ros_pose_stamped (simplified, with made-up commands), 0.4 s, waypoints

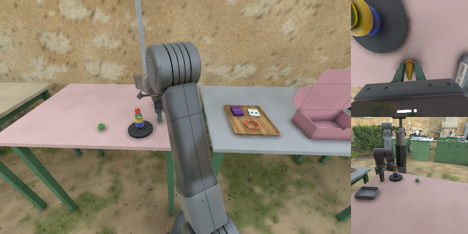R 482 371 16, 0 0 -100, 83 56 0, 25. Base. Camera -88 36 510, 74 31 -59, 39 -92 0
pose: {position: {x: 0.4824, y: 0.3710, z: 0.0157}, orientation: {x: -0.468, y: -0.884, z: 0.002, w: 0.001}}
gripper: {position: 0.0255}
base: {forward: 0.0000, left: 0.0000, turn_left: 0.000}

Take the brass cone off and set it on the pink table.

pose: {position: {x: 0.4824, y: 0.3710, z: 0.0161}, orientation: {x: -0.468, y: -0.884, z: 0.002, w: 0.000}}
gripper: {position: 0.0385}
base: {forward: -0.0001, left: 0.0001, turn_left: 0.000}
